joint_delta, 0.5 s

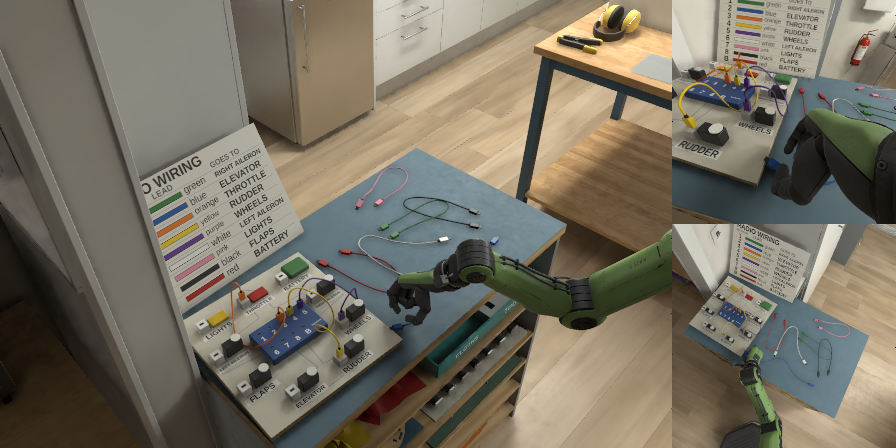R joints 28 15 101 -92 62, 620 -269 913, 31 30 -90, 57 -82 -8, 8, tips 18 30 107, 18 64 108, 6 43 74, -10 40 66. Torso joints 667. Base. Camera 764 593 1941, -1 -75 -66, -100 5 -4

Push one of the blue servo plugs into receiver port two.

R504489469516538499t500500500i500500500m500500500r500500499 B500500500
